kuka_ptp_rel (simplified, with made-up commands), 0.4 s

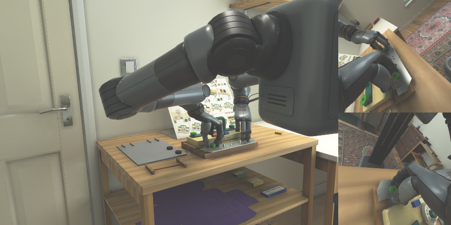R joints 74 34 -77 65 120 -91 -111, 553 -84 49, 0 1 -100, -89 46 0, 25, tips 17 25 124, 25 68 125, 6 66 124, -13 42 58. L joints 41 57 -54 113 79 -54 -23, 513 83 48, 0 1 -100, -22 97 1, 22, tips 17 -28 123, 25 -66 124, 6 -67 124, -14 -43 56. Torso joints 677. Base. Camera -395 467 356, 96 -23 -18, -24 -97 -4

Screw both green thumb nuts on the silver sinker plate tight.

R: PTP_REL {A1 2.33, A2 -8.41, A3 -2.60, A4 -6.07, A5 -8.62, A6 -12.02, A7 -24.38}
R: GRIP(18.7)
R: SET_thumb({thumb_x -0.7, thumb_y 0.3, thumb_z 0.3})
R: SET_index({index_x -0.7, index_y -5.3, index_z 0.0})
R: SET_middle({middle_x 0.0, middle_y -3.2, middle_z 1.2})
R: SET_ring({ring_x 0.1, ring_y -1.0, ring_z 8.9})
L: PTP_REL {A1 -9.51, A2 -2.91, A3 1.40, A4 6.99, A5 -34.14, A6 -2.70, A7 42.77}
L: GRIP(7.3)
L: SET_thumb({thumb_x 0.7, thumb_y -12.3, thumb_z -2.8})
L: SET_index({index_x -1.0, index_y 5.0, index_z -0.8})
L: SET_middle({middle_x 0.0, middle_y 6.8, middle_z -1.9})
L: SET_ring({ring_x -0.2, ring_y 1.3, ring_z 7.4})
SET_torso({t1 1.2})
